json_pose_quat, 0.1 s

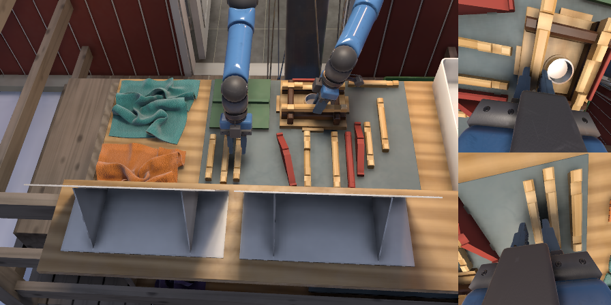R 605 -229 76, 26 0 -97, 0 -100 0, 29. L 446 22 93, 0 -26 -97, -100 1 0, 19. Base. Camera 1501 -99 1366, -56 -10 -82, -7 99 -7
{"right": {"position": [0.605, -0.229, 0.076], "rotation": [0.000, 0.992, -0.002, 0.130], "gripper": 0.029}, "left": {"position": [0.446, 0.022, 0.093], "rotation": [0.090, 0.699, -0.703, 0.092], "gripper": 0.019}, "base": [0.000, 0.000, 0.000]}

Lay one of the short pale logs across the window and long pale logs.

{"right": {"position": [0.604, -0.230, 0.066], "rotation": [0.002, 0.991, -0.001, 0.131]}, "left": {"position": [0.446, 0.023, 0.089], "rotation": [0.093, 0.701, -0.700, 0.098], "gripper": 0.000}}
